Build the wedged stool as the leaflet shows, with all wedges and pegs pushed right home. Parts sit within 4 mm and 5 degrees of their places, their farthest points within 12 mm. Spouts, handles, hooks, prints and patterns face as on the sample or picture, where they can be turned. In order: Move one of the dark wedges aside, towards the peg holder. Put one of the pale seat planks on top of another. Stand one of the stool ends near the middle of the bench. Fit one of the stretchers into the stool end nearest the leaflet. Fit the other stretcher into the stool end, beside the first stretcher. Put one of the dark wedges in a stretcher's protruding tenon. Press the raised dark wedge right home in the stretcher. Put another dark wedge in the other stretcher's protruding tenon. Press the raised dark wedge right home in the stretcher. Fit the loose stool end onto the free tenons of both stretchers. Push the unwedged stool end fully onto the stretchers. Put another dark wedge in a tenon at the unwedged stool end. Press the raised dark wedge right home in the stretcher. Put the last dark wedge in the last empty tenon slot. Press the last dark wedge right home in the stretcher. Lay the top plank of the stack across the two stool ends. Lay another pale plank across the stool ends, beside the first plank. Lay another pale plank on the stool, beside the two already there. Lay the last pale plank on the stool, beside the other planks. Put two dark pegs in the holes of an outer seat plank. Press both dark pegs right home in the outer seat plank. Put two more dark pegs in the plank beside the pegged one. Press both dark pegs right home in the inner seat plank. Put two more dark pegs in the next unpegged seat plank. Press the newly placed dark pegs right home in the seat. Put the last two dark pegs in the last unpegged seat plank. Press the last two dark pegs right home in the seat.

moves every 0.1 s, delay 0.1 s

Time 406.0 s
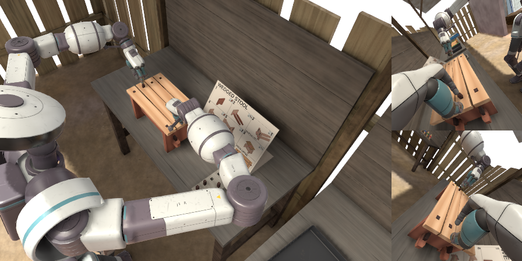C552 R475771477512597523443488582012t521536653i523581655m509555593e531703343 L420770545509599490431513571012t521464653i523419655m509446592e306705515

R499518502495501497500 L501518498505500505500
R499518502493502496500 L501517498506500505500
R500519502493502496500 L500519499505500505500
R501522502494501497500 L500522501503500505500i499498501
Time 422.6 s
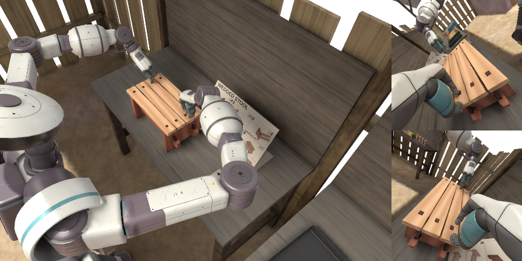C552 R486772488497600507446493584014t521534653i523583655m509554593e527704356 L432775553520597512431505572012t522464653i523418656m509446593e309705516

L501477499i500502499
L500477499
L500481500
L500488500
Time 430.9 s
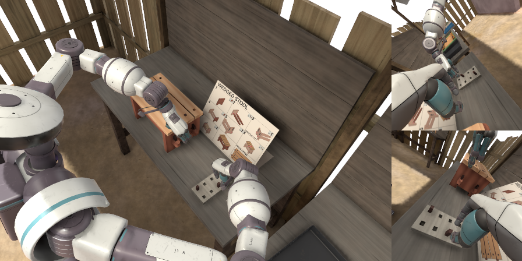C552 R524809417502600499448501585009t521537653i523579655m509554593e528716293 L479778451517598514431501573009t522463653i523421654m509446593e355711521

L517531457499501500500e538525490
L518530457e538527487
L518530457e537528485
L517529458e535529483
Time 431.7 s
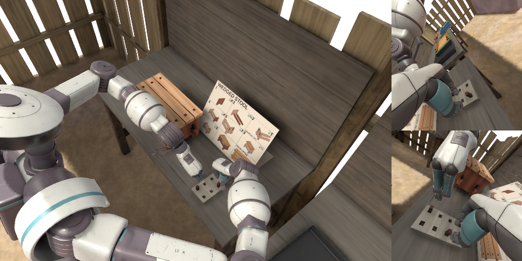C552 R524809417502600499448501585009t521537653i523579655m509554593e528716293 L493803415516598513432501573009t522463653i523421654m509446593e386733509

L505516488
L501511495
L500505499
hold
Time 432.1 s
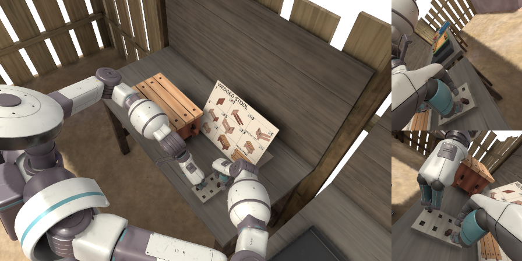C552 R524809417502600499448501585009t521537653i523579655m509554593e528716293 L495809411517598513432502573009t522463653i523421654m509446593e391739505

hold
R500503499 L500502500
R500505499 L500505500
R499509499 L501509500
R499512499 L501512500
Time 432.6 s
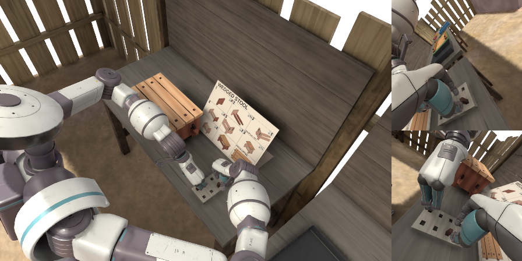C552 R524810416501600499448501585009t521537653i523579655m509554593e527716293 L495810411517598513432502573009t522463653i523421654m509446593e391740505

R498514498 L501513500499500499500
R498513498 L501512500
R499510499 L501509501
R499506499500500501500 L500506500
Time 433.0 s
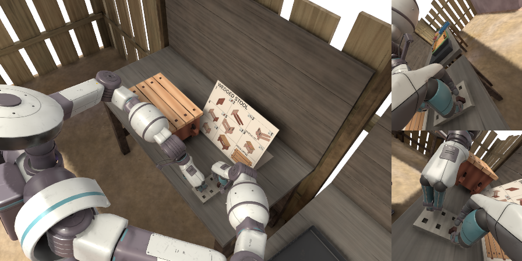C552 R523815416501600499448501585009t521537653i523579655m509554593e527719293 L496815411517598512432503573009t522463653i523421654m509446593e390743504

R499503499
hold
L500500500
Rt500504500i500497500 Lt500497500i500502500
R500501500t500505500i500495500 Lt499496500i500503500
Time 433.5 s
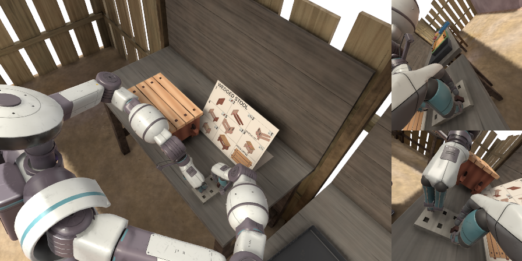C552 R523817416501600499448501585009t521537653i523579655m509554593e527720293 L496816411518598512432503573009t522463653i523421654m509446593e390744503

Rt500505500i501495500 Li500503500
Rt500505500i501495500 Lt500497500i501503500
Rt500505500i501495500 Lt500497500i500503500
Rt500502500i500497500 Lt500497500i500503500
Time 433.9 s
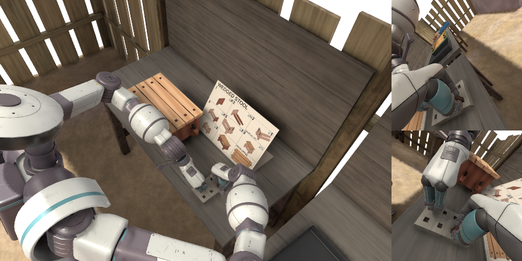C552 R523817416501600499448501585001t522543653i524574655m509554593e527720293 L496817411518598512432503573003t521459653i524425655m509446593e390744503

Rt500505498i500494498m500500499 Lt500497500i500503500
Rt501511496i502488496m500499496 Lt500501500i500499500
Rt502516494i503484494 Lt501495498i501505498m500500499
Rm500500496 Lt501489496i502511496m500501496
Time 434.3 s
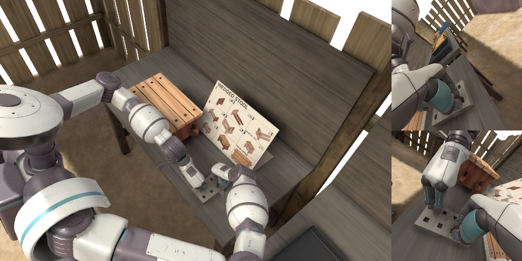C552 R523817415501600499448501585000t521544653i524572655m509554592e527720293 L496817411518598512432503573001t521457653i524426655m509446593e390744503

Rt502516495i503484494m500500496 Lt502485495i503515495
Ri502484494m500500496 Lm500500496
Rm500500496 Lm500500496
Lm500500496
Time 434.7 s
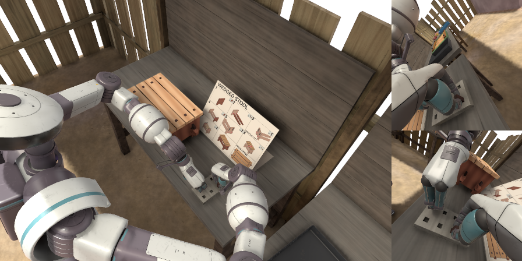C552 R523817416501600499448501585000t522545653i525571655m509554586e527720293 L496817411518598512432503573000t521455652i525428654m509446589e390744503

Rm500500496 Lm500500496
hold
Rm500500496 Lm500500496
L500499500
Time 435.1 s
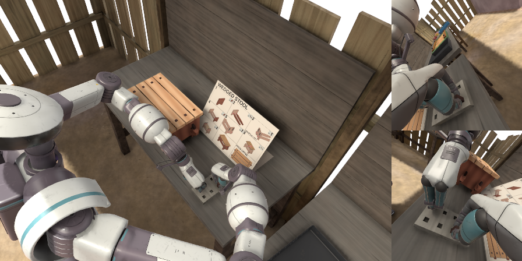C552 R523817416501600499448501585000t521545653i524571655m509554582e527720293 L496817411518598512432503573000t521455652i525428654m509446584e390744503

Rm500501498 L500497500500499500500m500499497
L500491500
L499485500
R500498500 L499478504501500500500m500499499
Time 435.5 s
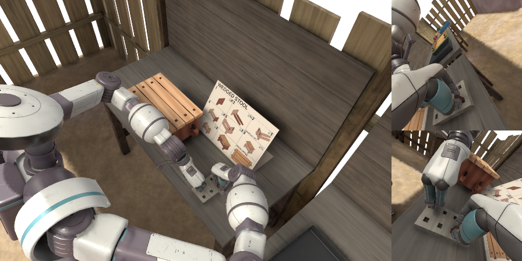C552 R523817416500600499448501585000t521545653i524571655m509555579e527720293 L496815411517598513431503572000t521455652i525428654m509445580e390744503

R500497500e501495501 L497473511e498479510
R500493501 L495468520e491473515
R500488501500499500500 L493466530e483470519
R498482503 L491466538e476469520
